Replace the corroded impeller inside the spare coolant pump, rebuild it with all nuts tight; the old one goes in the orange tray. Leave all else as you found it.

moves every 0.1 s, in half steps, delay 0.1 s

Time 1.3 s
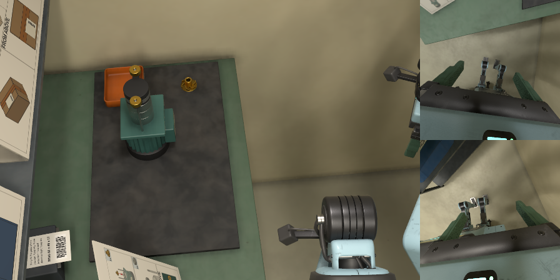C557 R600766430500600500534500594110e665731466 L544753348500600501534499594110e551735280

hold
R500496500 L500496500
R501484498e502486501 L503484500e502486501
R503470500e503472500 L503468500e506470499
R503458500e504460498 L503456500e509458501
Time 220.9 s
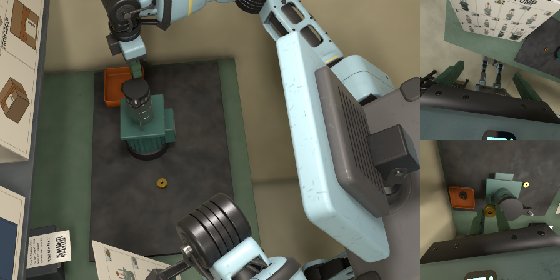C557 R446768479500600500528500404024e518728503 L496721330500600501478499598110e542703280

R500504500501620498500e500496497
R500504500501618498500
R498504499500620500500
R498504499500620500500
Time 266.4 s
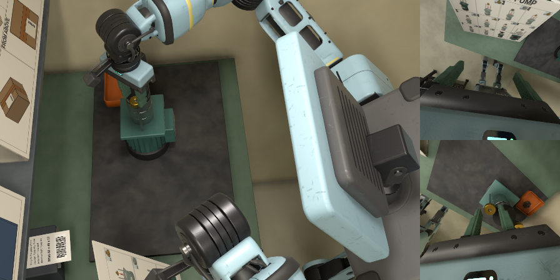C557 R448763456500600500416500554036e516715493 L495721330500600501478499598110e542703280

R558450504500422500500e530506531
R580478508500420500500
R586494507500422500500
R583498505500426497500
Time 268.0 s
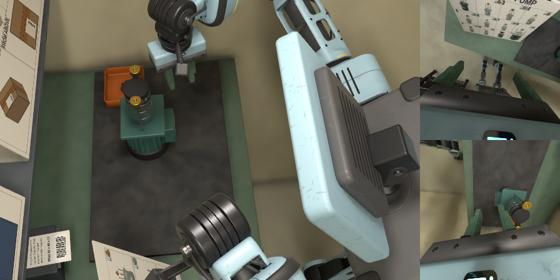C557 R475754458500600500408500460036e529723507 L495721330500600501478499598110e542703280

hold
hold
hold
hold
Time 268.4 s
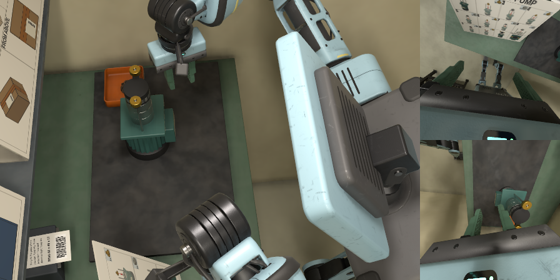C557 R475754458500600500408500460036e529723507 L495721330500600501478499598110e542703280

done
